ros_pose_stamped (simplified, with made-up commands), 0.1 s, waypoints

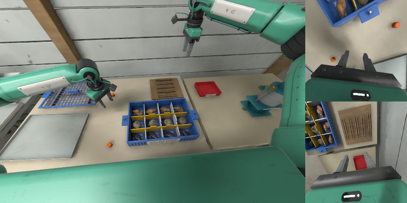R 677 -246 303, 1 0 -100, 100 1 1, 50. L 493 213 131, 0 -1 -100, -82 58 -1, 46. Base. Camera 128 -7 581, 61 -6 -79, -9 -100 0
right_pose: {position: {x: 0.6772, y: -0.2460, z: 0.3027}, orientation: {x: 0.705, y: 0.709, z: 0.003, w: 0.002}}
right_gripper: {position: 0.0498}
left_pose: {position: {x: 0.4928, y: 0.2135, z: 0.1309}, orientation: {x: -0.461, y: 0.888, z: -0.003, w: 0.001}}
left_gripper: {position: 0.0456}
base: {forward: 0.0000, left: 0.0000, turn_left: 0.000}

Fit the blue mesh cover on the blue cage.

right_pose: {position: {x: 0.6770, y: -0.2459, z: 0.3027}, orientation: {x: 0.705, y: 0.710, z: 0.004, w: 0.004}}
left_pose: {position: {x: 0.5404, y: 0.2880, z: 0.1313}, orientation: {x: -0.523, y: 0.853, z: -0.001, w: 0.003}}
base: {forward: -0.0002, left: 0.0003, turn_left: 0.000}
